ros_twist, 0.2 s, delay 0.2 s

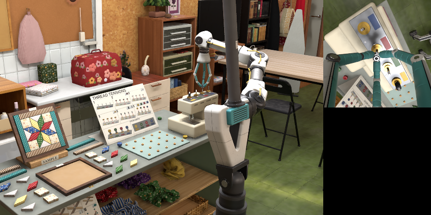R 595 -504 1053, 0 0 -100, -51 86 0, 10, tips 0 -12 199, 10 5 199, -10 5 199. Base. Camera -893 1388 1717, 66 -68 -32, -71 -70 1

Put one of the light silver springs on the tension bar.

twist: {linear: {x: -0.001, y: 0.001, z: -0.023}, angular: {x: 0.00, y: 0.00, z: 0.00}}
gripper: {position: 0.000}
thumb: {thumb_x: 0.000, thumb_y: 0.000, thumb_z: 0.000}
index: {index_x: 0.000, index_y: 0.000, index_z: 0.000}
middle: {middle_x: 0.000, middle_y: 0.000, middle_z: 0.000}
cmd_vel: {linear: {x: 0.000, y: 0.000}, angular: {z: 0.00}}
